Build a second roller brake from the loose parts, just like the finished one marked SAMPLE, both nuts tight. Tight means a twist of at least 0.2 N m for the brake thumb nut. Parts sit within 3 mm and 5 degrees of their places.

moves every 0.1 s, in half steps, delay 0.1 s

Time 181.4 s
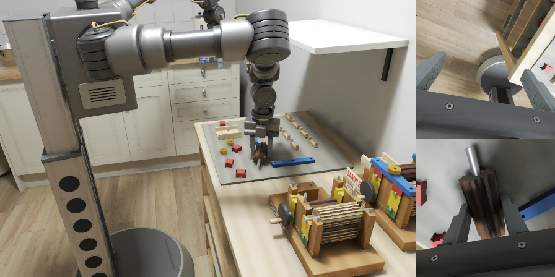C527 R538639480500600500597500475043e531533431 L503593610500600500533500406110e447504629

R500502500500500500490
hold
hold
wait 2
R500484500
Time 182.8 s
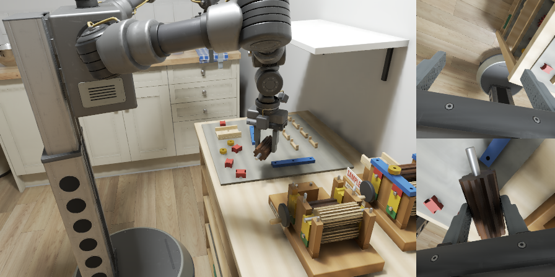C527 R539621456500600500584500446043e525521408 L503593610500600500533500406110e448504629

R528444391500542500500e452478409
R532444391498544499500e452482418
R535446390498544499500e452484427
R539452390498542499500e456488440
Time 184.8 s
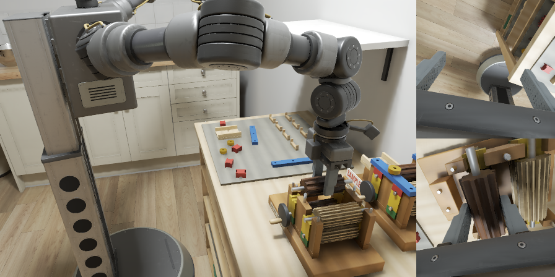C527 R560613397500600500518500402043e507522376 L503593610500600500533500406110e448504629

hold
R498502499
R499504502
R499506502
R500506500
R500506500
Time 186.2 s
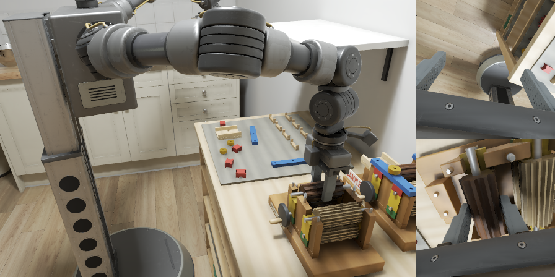C527 R560617397500600500518500402043e508526375 L503593610500600500533500406110e448504629

R499510502
R499510502
R500506500
hold
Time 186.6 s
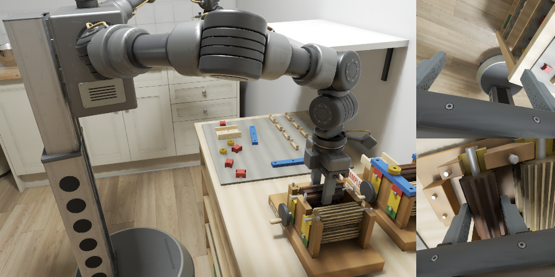C527 R560619397500600500518500402043e508527375 L503593610500600500533500406110e448504629

hold
hold
R500500500500500500510
R499500502500500500509
hold
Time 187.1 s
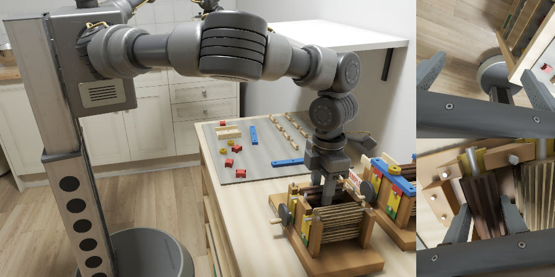C527 R560620397500600500518500402043e508527375 L503593610500600500533500406110e448504629

hold
hold
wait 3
R498482499
R500460500
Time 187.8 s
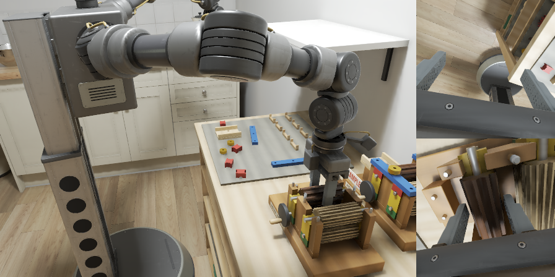C527 R560620397500600500518500402052e508527375 L503593610500600500533500406110e448504629

R500434500
R495424502500500500485
R463438515500504500500
R431466530500508500500
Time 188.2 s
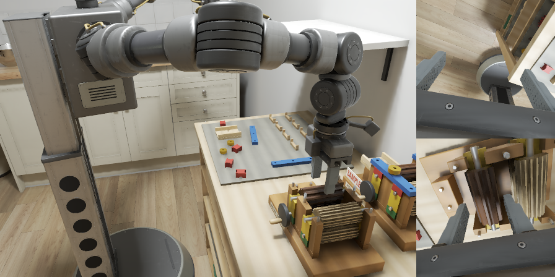C527 R560609397500600500518500402052e506523374 L503593610500600500533500406110e448504629

R405492547500510500500
R399508559499512502500
R402520572499514502500e488502487
R409532580501514503500
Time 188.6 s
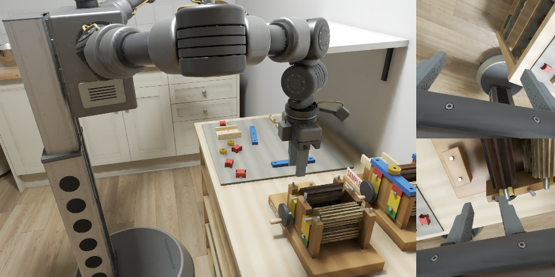C527 R544605405501600500512499401037e500523367 L503593610500600500533500406110e448504629

R420542588502512501500
R432552591502512501500
R443558597502512501500
R452560601501512503500
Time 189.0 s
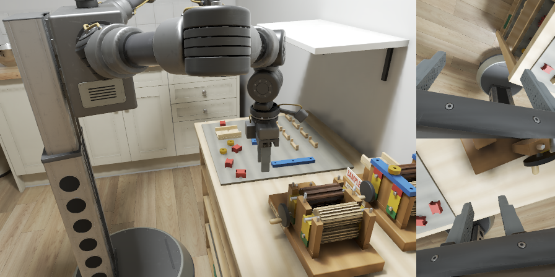C527 R527614424501600499502499400037e507525374 L503593610500600500533500406110e448504629

R462558606502512501500e574514597
R471558608502512501500e573518605
R480554602502512501500e563526603
R486550591502510501500e551534595
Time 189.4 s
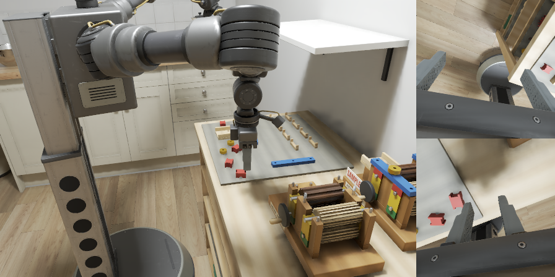C527 R520626444500600499494499400037e521528394 L503593611500600500533500406110e448504629

R491544563502506501500e533528568
R496538534
R498524513
hold
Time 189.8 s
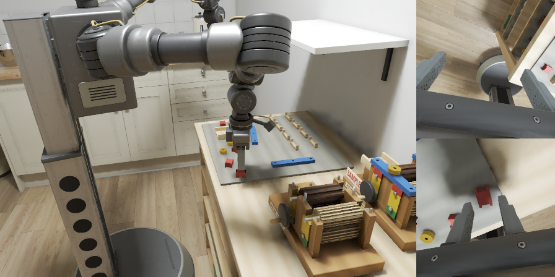C527 R519634456500600500490500401037e525533404 L503593611500600500533500406110e448504629

hold
hold
hold
R500512500500502500500
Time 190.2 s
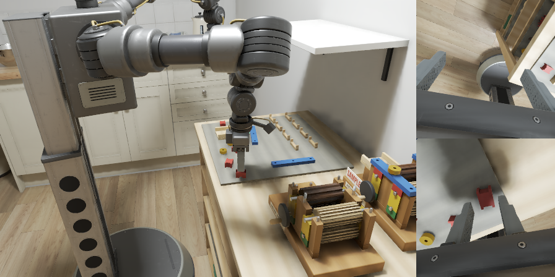C527 R519634456500600500490500401037e525534404 L503593610500600500533500406110e448504629

R499522497
R499528497
R500524500
R499516502
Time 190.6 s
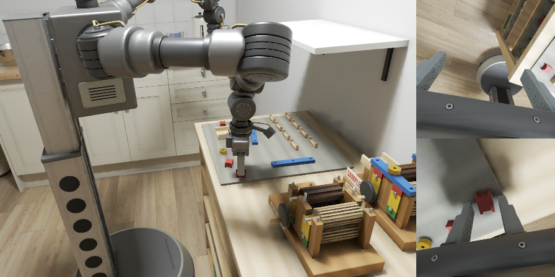C527 R519639455500600500489500401037e526536404 L503593610500600500533500406110e448504629

hold
R500500500
R500498500500500500463
hold
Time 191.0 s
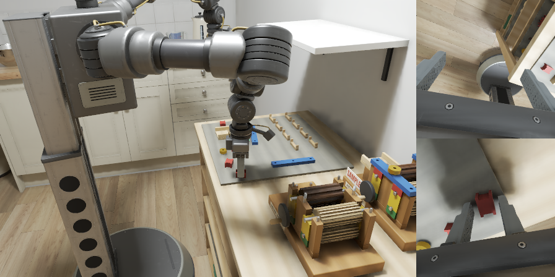C527 R519640456500600500489500401037e526538405 L503593610500600500533500406110e448504629

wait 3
R500502500
hold
hold
R499484497
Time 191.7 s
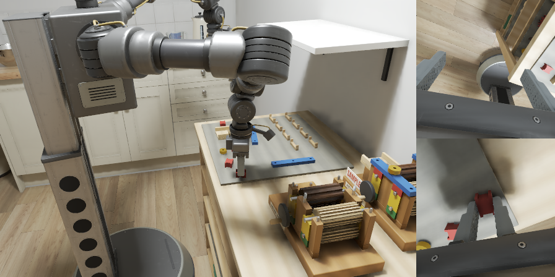C527 R519640456500600500489500401023e526538405 L503593610500600500533500406110e448504629

R499462493500502500500
R502442470501512498500
R504434439500522500500
R511432411500532500500
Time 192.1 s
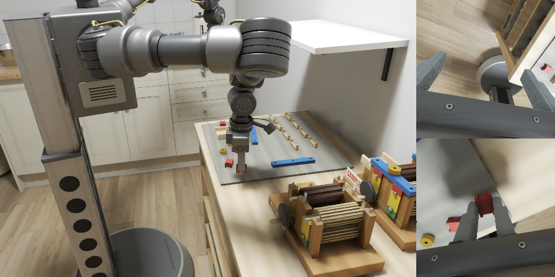C527 R519632452500600500484500401023e524533401 L503593611500600500533500406110e448504629

R520432398500538500500e435458394
R534434396500542500500e429464400
R543434401499542502500
R554434406499542502500
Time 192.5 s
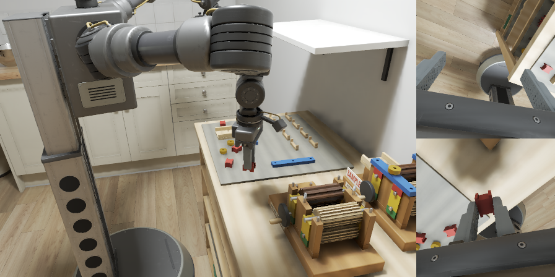C527 R525617430500600501456501410023e509525376 L503593610500600500533500406110e448504629

R562436408497542501500
R572442411497542501500
R578450411498544499500
R587462416498544499500e492478498
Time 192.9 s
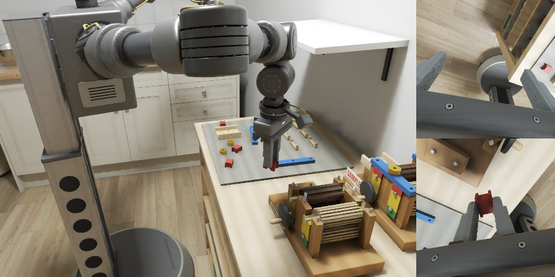C527 R536606415499600501435500424023e501523369 L503593610500600500533500406110e448504629

R594470415498546499500e506470514
R601482419498548499500e523474530
R605490420498548499500
R605498423498548499500
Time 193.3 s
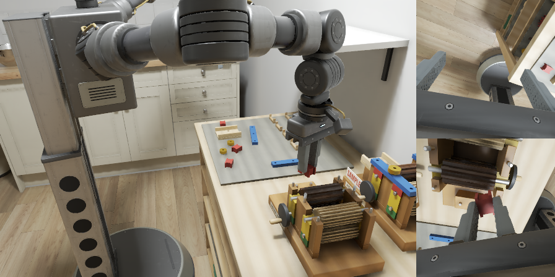C527 R556601396499600501412500452023e503519372 L503593610500600500533500406110e448504629

R606502426498546499500
R597508436496542498500
R579514450496534498500
R548526470496522498500
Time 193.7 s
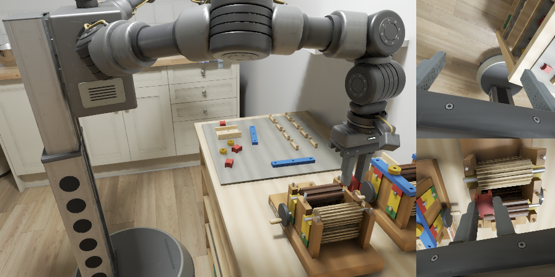C527 R574603384499600501402499478023e515521386 L503593610500600500533500406110e448504629

R522534487
R506530496
R503520499
hold
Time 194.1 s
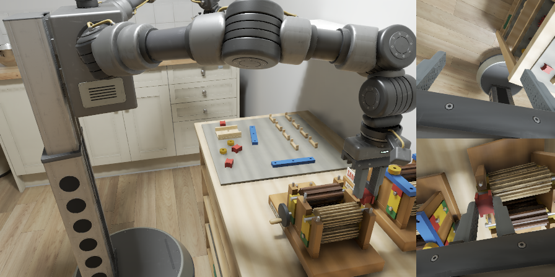C527 R577608382499600500402500483023e518525389 L503593610500600500533500406110e448504629

hold
hold
hold
hold
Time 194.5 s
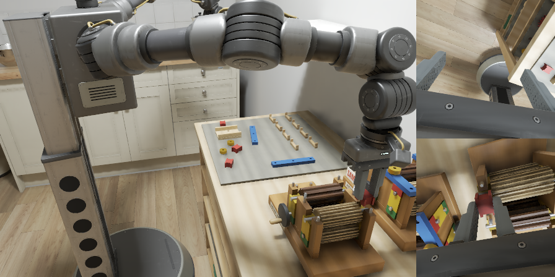C527 R577608382500600500402500483023e518526389 L503593610500600500533500406110e448504629

hold
R501502498
R501504498
R500506500
R500508500
R498508499
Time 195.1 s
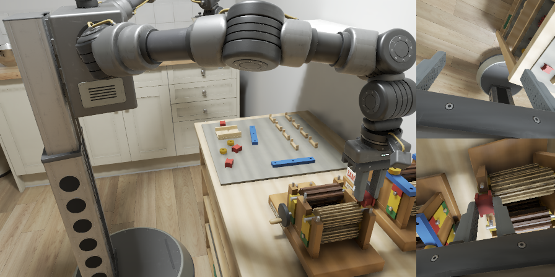C527 R578609382500600500402500483023e518526390 L503593610500600500533500406110e448504629

R498506499
R500506500
R500506500
R500506500
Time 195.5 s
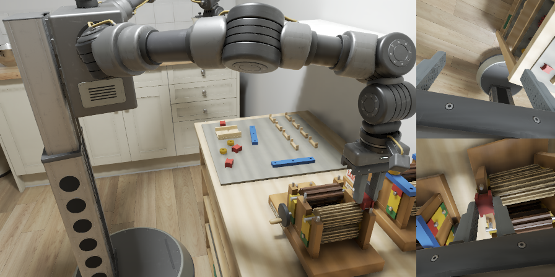C527 R577611382500600500402500483023e518527389 L503593610500600500533500406110e448504629

R499506502
R500508500
R500506500
hold
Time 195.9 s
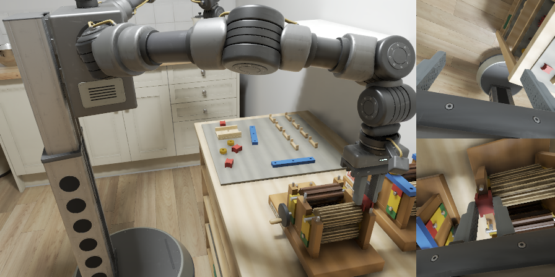C527 R577612382500600500402500483023e518528389 L503593610500600500533500406110e448504629

hold
R500500500500500500510
R500500500500500500508
hold
hold
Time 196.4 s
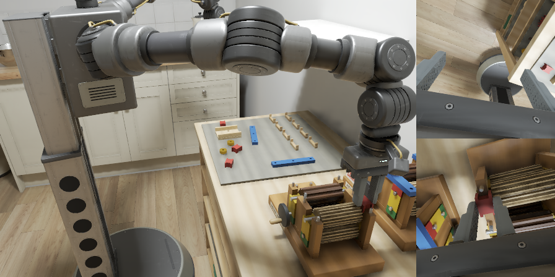C527 R578612382500600500402500483029e518528389 L503593610500600500533500406110e448504629

hold
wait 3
R500478500
R494460504500500500506
R471456528500502500500
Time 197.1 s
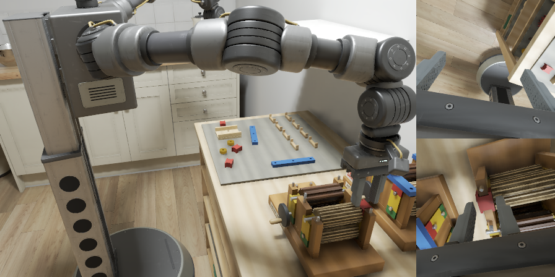C527 R578611382499600500402500483031e518528389 L503593610500600500533500406110e448504629

R441468555
R420480579
R411492589500502500500e454490444
R406500598e462486459
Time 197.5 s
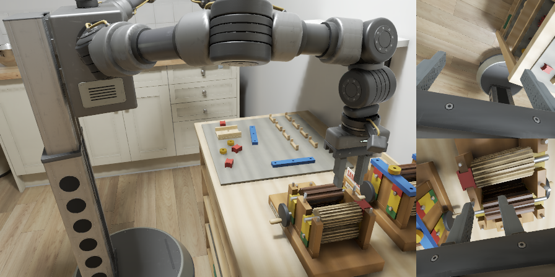C527 R568605391500600500401500483037e511523379 L503593610500600500533500406110e448504629

R407504601e478488478
R410510605502502501500e491496491
R413518606e504500504
R414522605501504503500
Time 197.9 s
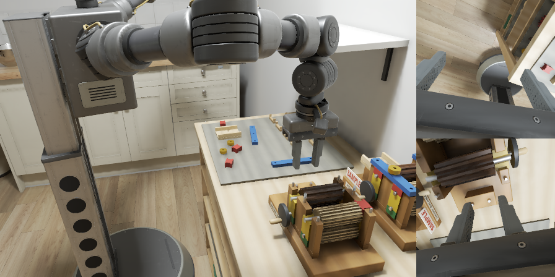C527 R551605410501600499401500485037e505521374 L503593611500600500533500406110e448504629

R416524606
R418524606
R415524607504502502500
R417522608e547498575
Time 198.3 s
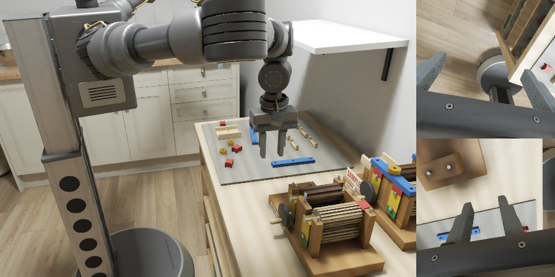C527 R532610433500600499401500486037e512521382 L503593610500600500533500406110e448504629

R420522610502504501500e556494595
R427524615e561496615
R430524617501502503500e557504627
R435524617501502503500e550508637
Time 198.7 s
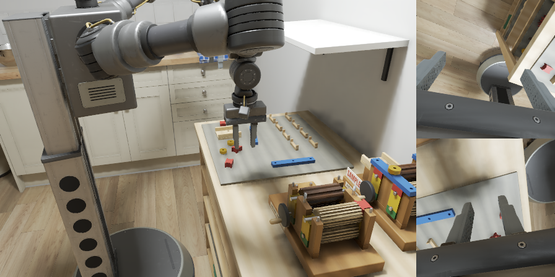C527 R519614452501600500401501489037e521520397 L503593610500600500533500406110e448504629

R437522621e540510652
R443524623502502501500e530514656
R451522625502502501500
R457522626
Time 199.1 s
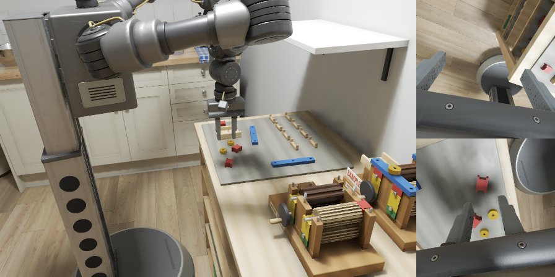C527 R507618475500600500401500490037e529522426 L503593610500600500533500406110e448504629

R463522627500502500500
R474522628
R484522631500504500500e475520626
R495522631e469516616
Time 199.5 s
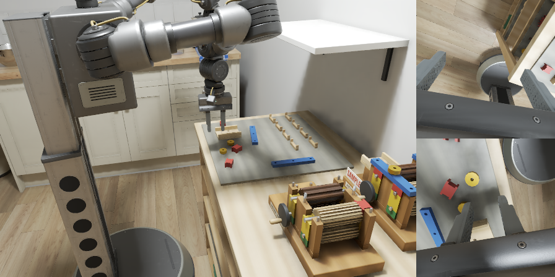C527 R500623500500600499400500491037e529527455 L503593610500600500533500406110e448504629

R504522631503502499500
R516522629503502499500
R528522628
R537520619501502498500
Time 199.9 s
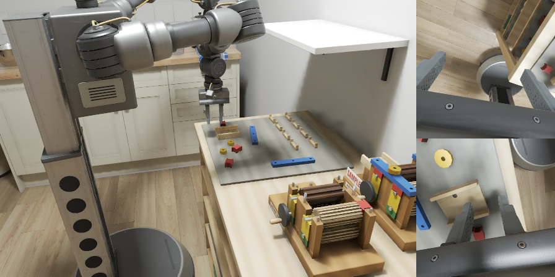C527 R500628530499600500400499494037e519532482 L503593611500600500533500406110e448504629

R540520607
R532524574
R521528544
R511522514
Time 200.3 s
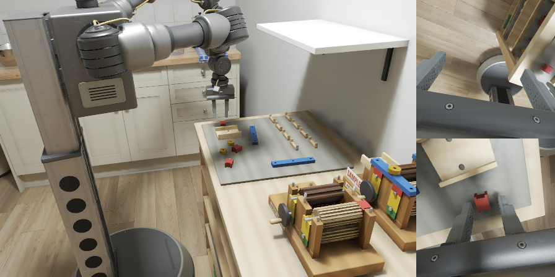C527 R506632548500600499400499494037e512536493 L503593611500600500533500406110e448504629

R507508504
hold
hold
hold
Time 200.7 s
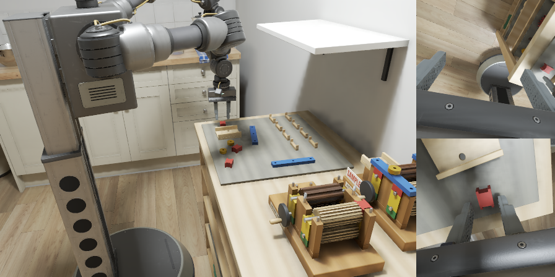C527 R508634550500600500400500494037e511538495 L503593610500600500533500406110e448504629

R500510500
R501522498
R499528497
R501524498
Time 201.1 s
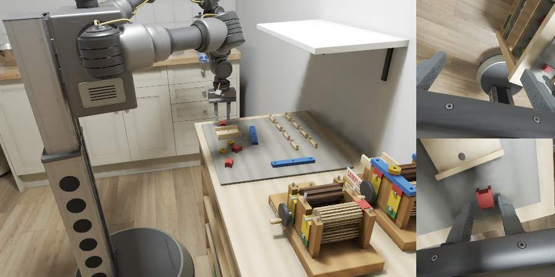C527 R508636550500600500400500494037e511540495 L503593610500600500533500406110e448504629

R500514500
hold
hold
R500500500500500500463
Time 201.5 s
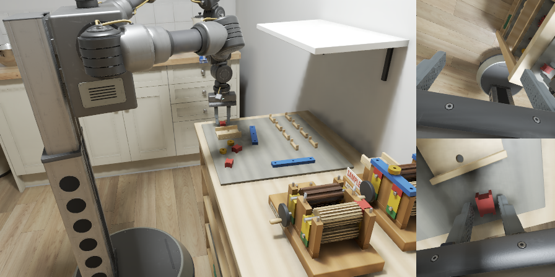C527 R508640550500600500400500494037e510542495 L503593611500600500533500406110e448504629

hold
hold
hold
hold
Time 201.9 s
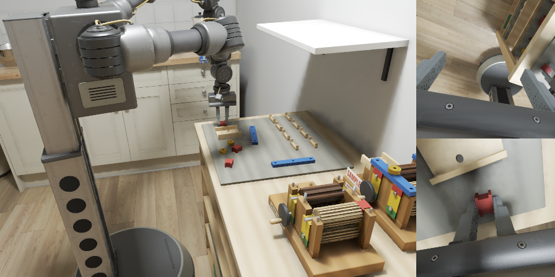C527 R508640550500600500400500494023e510542496 L503593611500600500533500406110e448504629

hold
hold
R500502500
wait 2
R500482500
R496460494
R482446469
R462450437
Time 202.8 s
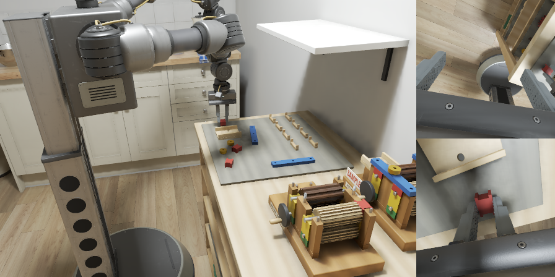C527 R507635549500600500400500494023e512538493 L503593611500600500533500406110e448504629

R449460405
R444468387499498502500
R448476376499496502500e544480417
R456476373e536476419
